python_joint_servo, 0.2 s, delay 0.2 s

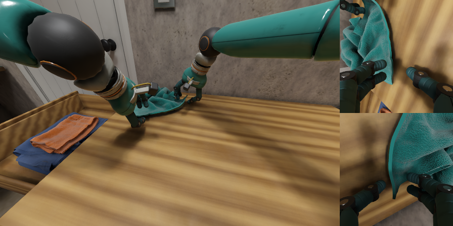R joints 76 18 -60 46 67 -59 -29, 653 -10 831, 33 26 -91, 29 89 36, 34, tips 0 -26 145, 12 25 147, -12 25 147. L joints 77 55 -89 119 32 -66 106, 488 128 858, 60 -9 -80, -80 -15 -58, 32, tips 0 25 146, 12 -24 146, -12 -24 146. Torso joints 485. Base. Head 6 34. Camera 196 9 1060, 82 8 -56, 10 -99 0
right.servo_j([1.328, 0.316, -1.043, 0.798, 1.162, -1.028, -0.514])
right.gripper.move(0.034)
right.move_thumb(0.000, -0.026, 0.145)
right.move_index(0.012, 0.025, 0.147)
right.move_middle(-0.012, 0.025, 0.147)
left.servo_j([1.342, 0.956, -1.556, 2.079, 0.567, -1.149, 1.843])
left.gripper.move(0.032)
left.move_thumb(0.000, 0.025, 0.146)
left.move_index(0.012, -0.024, 0.146)
left.move_middle(-0.012, -0.024, 0.146)
torso.move(0.485)
base.move(0.000, 0.000, 0.000)
head.move(0.101, 0.600)

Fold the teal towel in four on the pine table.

right.servo_j([1.326, 0.293, -1.044, 0.756, 1.164, -1.011, -0.534])
right.move_thumb(0.000, -0.026, 0.146)
left.servo_j([1.339, 0.953, -1.574, 2.074, 0.539, -1.138, 1.861])
left.move_middle(-0.012, -0.024, 0.147)
